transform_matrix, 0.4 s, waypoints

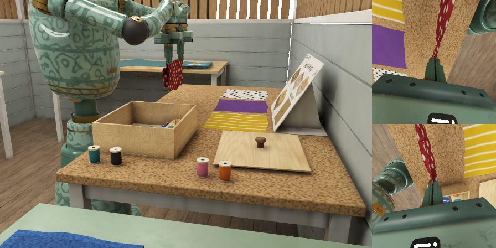R 375 63 1045, 1 1 -100, 100 -2 1, 2. L 379 243 1044, 0 0 -100, -100 2 0, 2. Base. Camera 791 -1320 1202, -23 93 -29, 97 24 0
right matrix: 0.021 1.000 0.010 0.375 1.000 -0.021 0.006 0.063 0.006 0.010 -1.000 1.045; gripper: 0.002
left matrix: -0.023 -1.000 0.004 0.379 -1.000 0.023 0.003 0.243 -0.003 -0.003 -1.000 1.044; gripper: 0.002
base: 0.000 0.000 0.000

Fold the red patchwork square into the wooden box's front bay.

right matrix: 0.022 1.000 0.010 0.375 1.000 -0.022 0.004 0.063 0.004 0.010 -1.000 1.044
left matrix: -0.023 -1.000 0.003 0.379 -1.000 0.023 0.001 0.244 -0.001 -0.003 -1.000 1.044; gripper: 0.000
base: 0.000 -0.070 -0.003
